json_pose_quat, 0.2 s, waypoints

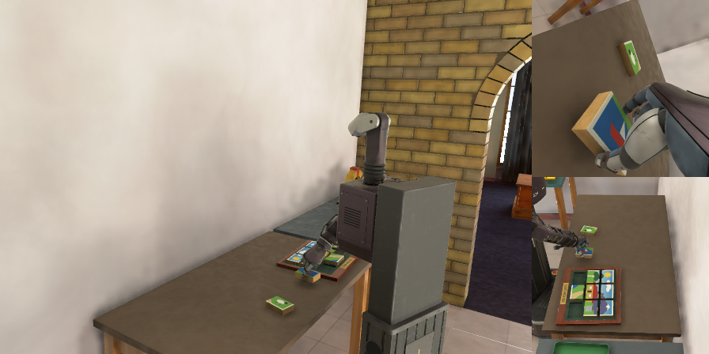R 383 -56 51, 38 13 -92, -31 95 0, 36, tips 13 6 105, 13 72 105, 5 37 54, -8 33 49, -18 33 44. Base. Camera -778 994 767, 80 -57 -21, -58 -82 3
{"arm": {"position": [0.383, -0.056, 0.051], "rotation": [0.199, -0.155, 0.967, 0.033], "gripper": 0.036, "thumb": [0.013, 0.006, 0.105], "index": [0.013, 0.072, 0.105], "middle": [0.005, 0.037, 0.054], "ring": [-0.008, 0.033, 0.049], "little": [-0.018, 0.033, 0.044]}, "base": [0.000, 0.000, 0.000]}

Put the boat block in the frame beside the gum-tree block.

{"arm": {"position": [0.384, -0.063, 0.066], "rotation": [0.198, -0.152, 0.968, 0.032], "gripper": 0.021, "thumb": [0.014, 0.018, 0.103], "index": [0.013, 0.060, 0.104], "middle": [0.005, 0.038, 0.053], "ring": [-0.008, 0.034, 0.048], "little": [-0.017, 0.033, 0.043]}}
